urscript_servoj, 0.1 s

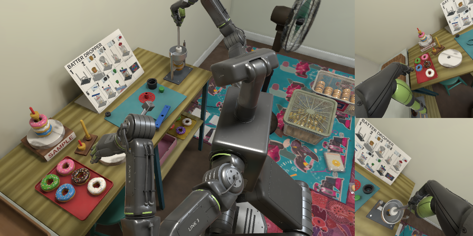R joints 100 76 -49 75 72 -100 4, 442 -575 1126, 2 0 -100, 98 -22 2, 0, tips 15 36 124, 21 45 124, 3 53 126, -12 47 122, -28 49 110. L joints 125 66 -75 124 96 -101 58, 374 254 1115, 0 0 -100, -100 0 0, 96, tips 15 12 123, 21 -106 124, 4 -106 125, -13 -107 122, -28 -104 102. Torso joints 319. Base. Camera 51 626 1791, 22 -64 -74, -95 -30 -1
servoj([1.7376, 1.3238, -0.8548, 1.3050, 1.2562, -1.7520, 0.0701]) # right
rq_move(255) # right
set_thumb([0.015, 0.036, 0.124]) # right
set_index([0.021, 0.045, 0.124]) # right
set_middle([0.003, 0.053, 0.126]) # right
set_ring([-0.012, 0.047, 0.122]) # right
set_little([-0.028, 0.049, 0.110]) # right
servoj([2.1748, 1.1561, -1.3154, 2.1560, 1.6720, -1.7590, 1.0080]) # left
rq_move(0) # left
set_thumb([0.015, 0.012, 0.123]) # left
set_index([0.021, -0.106, 0.124]) # left
set_middle([0.004, -0.106, 0.125]) # left
set_ring([-0.013, -0.107, 0.122]) # left
set_little([-0.028, -0.104, 0.102]) # left
set_torso([0.319])
set_base([0.000, 0.000, 0.0000])

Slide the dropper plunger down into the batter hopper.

servoj([1.7400, 1.3204, -0.8548, 1.3032, 1.2543, -1.7545, 0.0707]) # right
set_thumb([0.016, 0.052, 0.119]) # right
set_index([0.020, 0.041, 0.122]) # right
set_middle([0.005, 0.042, 0.120]) # right
